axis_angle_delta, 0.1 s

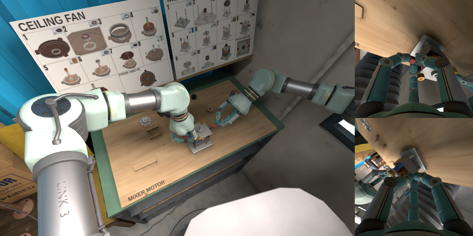R 518 -116 106, -16 69 -70, -77 -54 -35, 0, tips 0 -8 147, 6 3 148, -6 3 147. L 483 44 106, -5 -16 -99, 96 -27 -1, 11, tips 0 13 145, 13 -8 146, -11 -7 145. Base. Camera 186 145 683, 56 -13 -82, -24 -97 -1

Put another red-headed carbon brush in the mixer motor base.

right position: -0.2 0.3 -0.2; rotation: -0.41 -0.78 0.47 0.1; thumb: 0.0 0.6 -0.2; index: -0.6 -0.4 -0.4; middle: 0.6 -0.4 -0.4
left position: 0.0 -0.2 0.0; rotation: -0.99 0.10 0.11 0.1; gripper: 0.0; thumb: 0.0 -1.2 -0.6; index: -2.0 1.2 -1.3; middle: 1.4 0.9 -0.9
base: 0.0 0.0 0.0
